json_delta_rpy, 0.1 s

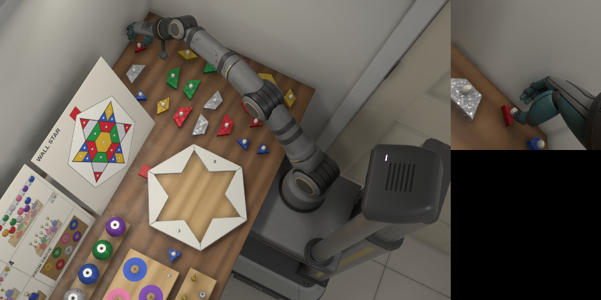R 714 -164 49, 21 0 -98, 98 0 21, 25, tips 13 21 104, 20 58 105, 5 58 105. Base. Camera 221 591 1461, 6 -37 -93, -90 -43 11

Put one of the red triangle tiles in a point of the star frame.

{"arm": {"position": {"x": 0.1, "y": 0.1, "z": -3.2}, "grip": 0.28, "thumb": {"thumb_x": -0.1, "thumb_y": 2.6, "thumb_z": 0.0}, "index": {"index_x": 0.0, "index_y": -1.6, "index_z": 0.0}, "middle": {"middle_x": 0.0, "middle_y": -2.0, "middle_z": 0.0}}}
